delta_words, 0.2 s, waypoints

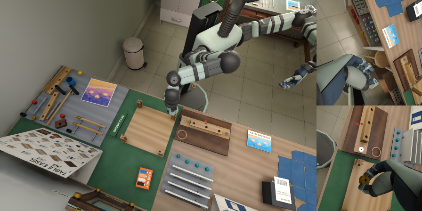R 86 779 351, -31 82 49, 49 57 -65, 18, tips 14 22 104, 19 54 106, 6 53 105, -8 36 47. L 752 718 478, -93 28 -26, -34 -91 24, 20, tips 12 -23 105, 18 -55 105, 3 -55 105, -10 -56 102. Base. Camera 962, 3 91 42, 100 -3 0

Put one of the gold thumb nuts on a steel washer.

R right 22 near 10 tipaway 2 ccw 9 tipright 2 close 15t501517495i499488496m500495498r500500500 L away 1 tipaway 0 close 1t500500500i500500500m500501500r500500500 B500499500
